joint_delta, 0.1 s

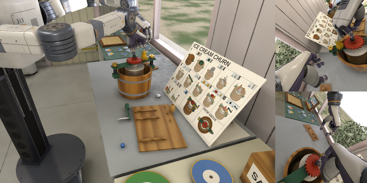R joints 89 8 -85 75 91 -57 -5, 570 142 1002, 1 1 -100, 32 95 2, 0, tips 21 43 80, 18 44 123, 6 44 74, -10 40 66, -22 39 60. L joints 108 66 -107 99 91 -52 10, 588 319 1014, 0 0 -100, -91 41 0, 34, tips 15 -22 124, 24 -71 125, 6 -71 126, -10 -40 66, -22 -39 59. Torso joints 672. Base. Camera 724 -758 1341, -13 84 -53, 99 15 0

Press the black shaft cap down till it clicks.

R489498491491497501491500t500501499i498510503m500500501r500500500l500500500 L498495500492504500496501t500500500i500500500m500500500r500500500l500500499 T499 B500500500
